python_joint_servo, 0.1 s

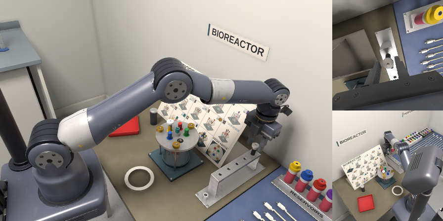R joints 11 68 30 0 82 -21, 702 -127 148, -1 0 -100, 17 -99 0, 36. Torso joints 577. Base. Camera 132 -557 772, 35 72 -60, 91 -42 2
arm.servo_j([0.196, 1.190, 0.530, 0.002, 1.428, -0.369])
arm.gripper.move(0.036)
torso.move(0.577)
base.move(0.000, 0.000, 0.000)

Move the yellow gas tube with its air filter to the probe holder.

arm.servo_j([0.195, 1.177, 0.513, 0.002, 1.459, -0.359])
